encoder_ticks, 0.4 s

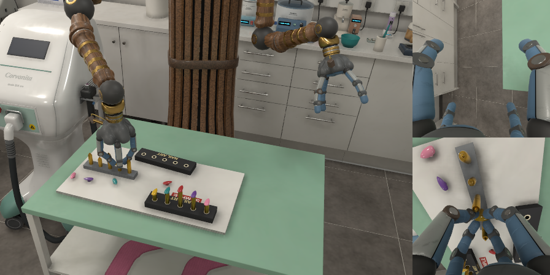R joints 58 54 -105 73 57 -68 -73, 654 -382 863, 0 0 -100, -17 99 0, 18, tips 0 -20 178, 19 0 178, 0 18 179, -18 1 178. L joints 18 -1 2 120 1 -84 87, 624 439 1079, 54 19 -82, 31 -95 -2, 195, tips 0 110 179, 110 0 179, 0 -110 179, -110 0 179. Torso joints 619. Base. Camera 1797 -212 1721, -83 11 -55, 10 99 4
2710,2658,850,2883,2696,1276,1217,18,0,-20,178,19,0,178,0,18,179,-18,1,178,2257,2035,2071,3414,2054,1096,3043,195,0,110,179,110,0,179,0,-110,179,-110,0,179,619,0,0,2048

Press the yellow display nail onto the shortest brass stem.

2708,2654,849,2876,2694,1280,1214,2,0,-11,174,9,2,173,2,7,173,-7,0,172,2257,2035,2071,3414,2054,1096,3043,195,0,110,179,110,0,179,0,-110,179,-110,0,179,619,0,0,2048
